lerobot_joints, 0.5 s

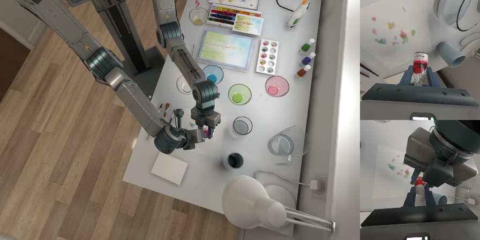R joints 53 -17 39 -156 83 -144, 761 81 158, 5 58 -81, 40 73 55, 22. L joints 32 -10 75 1 -76 -63, 759 108 127, 50 -19 -84, 81 45 38, 36. Torso joints 798. Camera 868 -22 887, -27 8 -96, 45 89 -6
{"right_j1.pos": 53.1, "right_j2.pos": -16.6, "right_j3.pos": 39.4, "right_j4.pos": -155.9, "right_j5.pos": 82.8, "right_j6.pos": -143.8, "right_grip.pos": 20, "left_j1.pos": 32.2, "left_j2.pos": -10.3, "left_j3.pos": 75.0, "left_j4.pos": 0.6, "left_j5.pos": -76.2, "left_j6.pos": -62.5, "left_grip.pos": 33, "t1.pos": 798.4}

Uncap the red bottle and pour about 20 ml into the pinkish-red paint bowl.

{"right_j1.pos": 52.4, "right_j2.pos": -16.1, "right_j3.pos": 42.9, "right_j4.pos": -155.8, "right_j5.pos": 85.6, "right_j6.pos": -143.0, "right_grip.pos": 15, "left_j1.pos": 32.2, "left_j2.pos": -10.3, "left_j3.pos": 75.0, "left_j4.pos": 0.5, "left_j5.pos": -76.3, "left_j6.pos": -62.5, "left_grip.pos": 28, "t1.pos": 798.4}
